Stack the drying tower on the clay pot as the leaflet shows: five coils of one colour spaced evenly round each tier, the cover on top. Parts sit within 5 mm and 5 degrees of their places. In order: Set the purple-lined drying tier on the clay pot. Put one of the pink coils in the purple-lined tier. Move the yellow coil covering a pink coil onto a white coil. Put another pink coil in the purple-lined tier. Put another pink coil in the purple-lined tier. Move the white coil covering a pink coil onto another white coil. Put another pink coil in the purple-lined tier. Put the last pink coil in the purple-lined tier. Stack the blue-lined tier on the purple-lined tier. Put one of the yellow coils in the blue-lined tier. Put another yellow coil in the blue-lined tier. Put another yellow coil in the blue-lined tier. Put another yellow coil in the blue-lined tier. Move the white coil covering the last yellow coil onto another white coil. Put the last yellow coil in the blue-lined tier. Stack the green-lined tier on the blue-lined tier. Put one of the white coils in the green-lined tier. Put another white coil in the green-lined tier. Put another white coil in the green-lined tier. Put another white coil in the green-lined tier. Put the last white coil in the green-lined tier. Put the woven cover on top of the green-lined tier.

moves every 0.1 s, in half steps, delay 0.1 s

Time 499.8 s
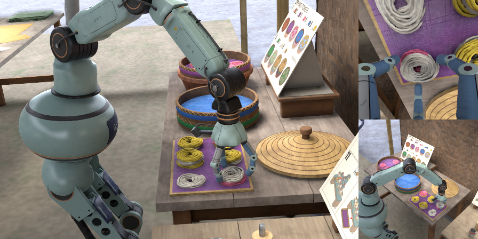C523 R523665541500600499567501574077t500453646i540523646m460523646e473549589

Rt500505500i493496500m507496500
Rt500519497i476487494m523486494
Rt500531491i463479485m537478485
Ri462479484m537478484
R500500500t500525493i468482488m531482488
R500488500t500518496i475486492m524486492
R497474500t500513498i481489495m519490496
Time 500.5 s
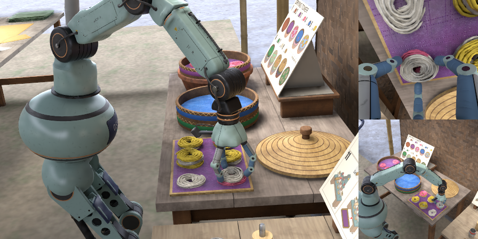C523 R523665541500600499567501574071t500457646i538522646m463521646e473549589

R477472500t500510499i485491497m515493497
R453480501t500508499i488493498m512495498
R429486500t500508499i489494498m511496498
R412490500t500508499
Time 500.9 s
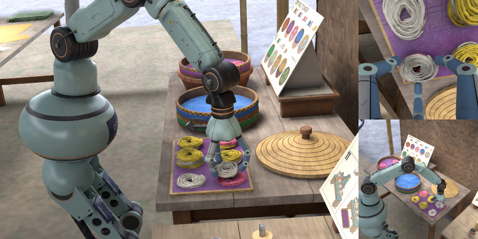C523 R518660542500600499567500574072t500455646i539522647m462522646e469543590

R411494501t500509499i487493497m512494498
R424496503t500510498i485492496m513493497
R442498501501500501500t500511498m514493497
R460498500i485492497
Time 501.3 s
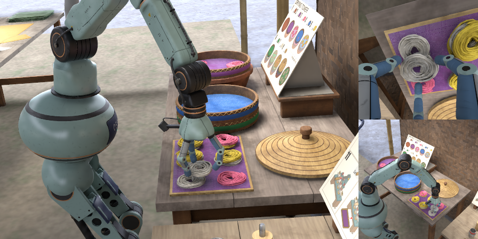C523 R500659542500600499567500574073t500455646i539522646m462522646e461534589

R480500500
hold
R500500500
hold
R500504500
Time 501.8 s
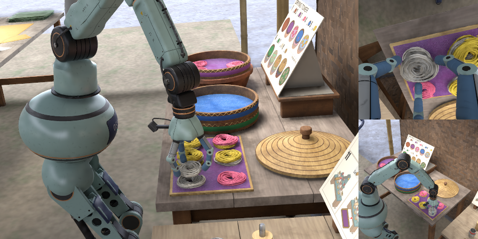C523 R495659542500600500567500574073t500455646i539522646m462522646e459532589

R503522500
R503538500
R503534500
R503518500t500507499i489494498m510495498
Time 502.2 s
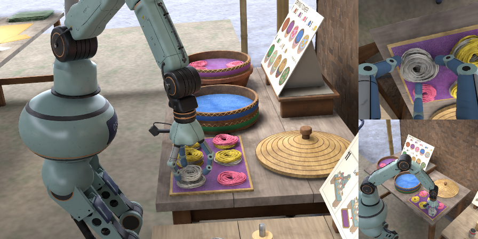C523 R495663542500600500567500574073t500455646i539522646m462522646e461535588

R500508500t500502500i496498500m503498500
Rt500499500i501500500m499500500
Rt500497500i503501500m498502500
Rt500496500i504502500m497502500
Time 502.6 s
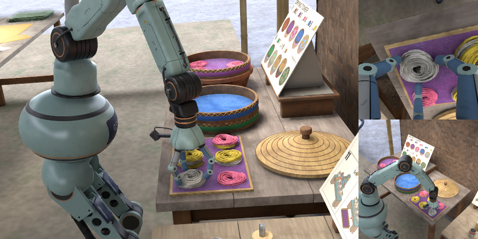C523 R495665541500600500567500574075t500454646i540522646m461523646e461536587

hold
hold
Rm498501500
R500498500i500501500
R500488500m499500500
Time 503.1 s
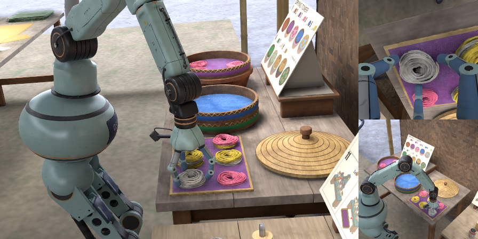C523 R495666541500600500567500574083t500450646i543524646m458525646e461536587

R501476501t500497500i502502500m497501500
R508468500
R520466497
R541472496
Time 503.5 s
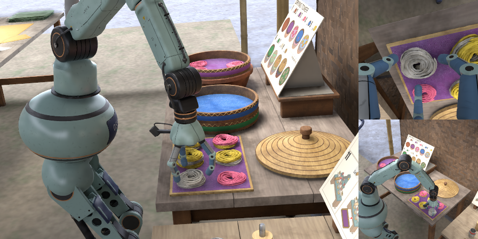C523 R496661542500600500567500574087t500448647i544525646m456526646e460534588

R561482496
R576494497
R579504500
R572510501
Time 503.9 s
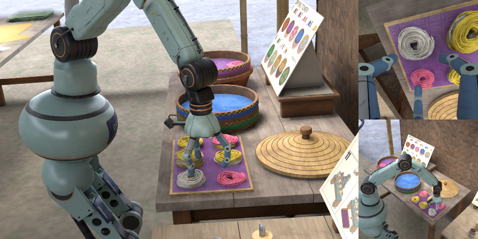C523 R508657541500600500567500574088t500448646i545526646m455526646e464536590

R559512503
R545508503
R528504500
R514504500
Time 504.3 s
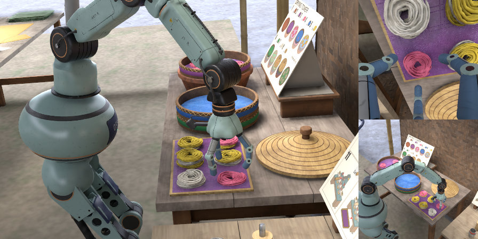C523 R521659542499600500567500574088t500448646i545526646m455526646e470544590

hold
hold
hold
R499516499
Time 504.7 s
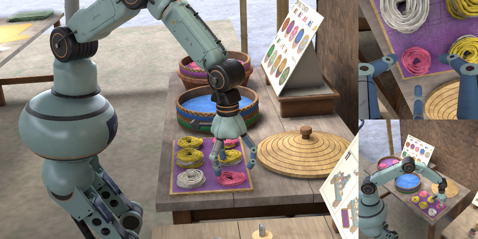C523 R523660542500600500567500574088t500448646i545526646m455526646e471545590

R500532497
R500536497
R500532500t500504500i497498500m504498500
R500524500t500510499i488493499m512493499
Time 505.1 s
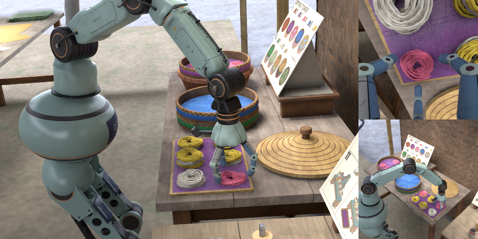C523 R523666541500600500567500574088t500448646i545526646m455526646e472549588

R500514500t500504500i497498500m503498500
Rt500511499i486492498m514492498
Rt500499501i502501501m498501501
Rt500505500i493496500m507496500
Rt500519496i476487494m523486494
Rt500532491i462478484m538478484
Rt500533490i461477482m539477482
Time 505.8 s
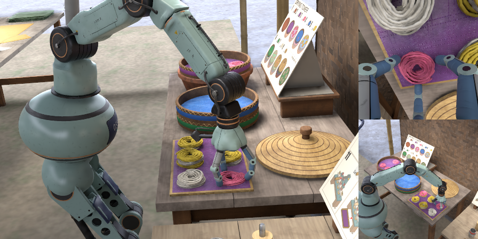C523 R523668541500600500567500574074t500454646i538522646m461523646e473551588

Rt500527492i466480486m534480486
Rt500521495i473484491m526484491
R501498499t500515497i479488494m520489495
R500488500t500511498i484490496m515492496
R500472503t500509499i487492498m513493498
R500458514t500508499i488493498m511494498
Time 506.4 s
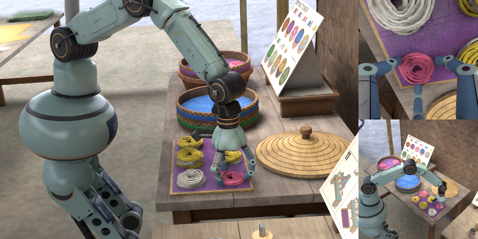C523 R523667541500600500567500574072t500456646i538522646m462522646e473550588

R501454533t500509499m512494498
R503454559t500511498i485491497m514493497
R504454581t500512498i484490496m516492497
R506458596t500513498i483490496m516491496
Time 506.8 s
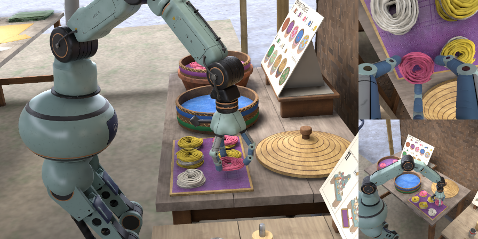C523 R523658548500600500567500574073t500455646i538522647m462522646e471541594

R506464602
R506470599
R506470602i484491496
R506472605
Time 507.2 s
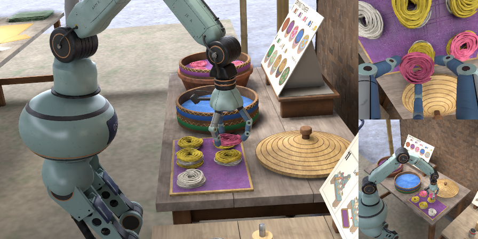C523 R524650569500600499567500574073t500455647i538522646m462522646e469529607

R506474605t500512498m515492497
R506476602
R506478602
R506480602
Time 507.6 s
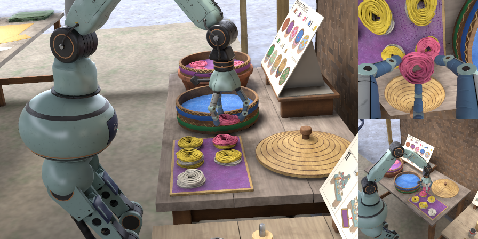C523 R525644592500600499567501574073t500455646i538522646m462522646e467521619

R506478605
R506478602
R504482603
R506482605
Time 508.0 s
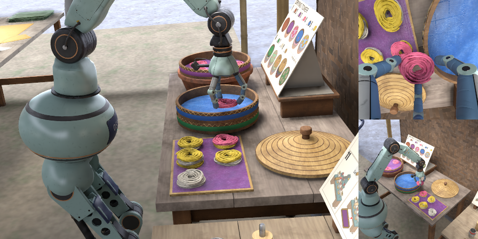C523 R526639615500600499567501574073t500455646i538522646m462522646e464516630

R506482605
R506484602
R507484606
R507486603
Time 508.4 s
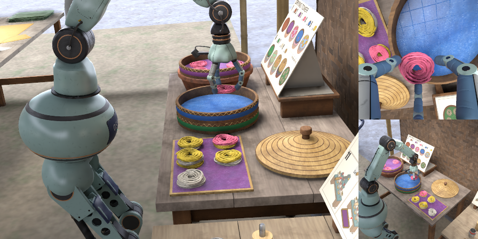C523 R527635638500600499567501574073t500455646i538522646m462522646e462514640

R506488605
R504488606
R507488603
R507492606
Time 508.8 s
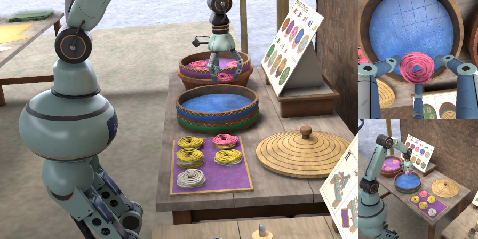C523 R528632661500600499567501574073t500455646i538522646m462522646e461514648

R507494603
R506496605
R506498605
R506500605
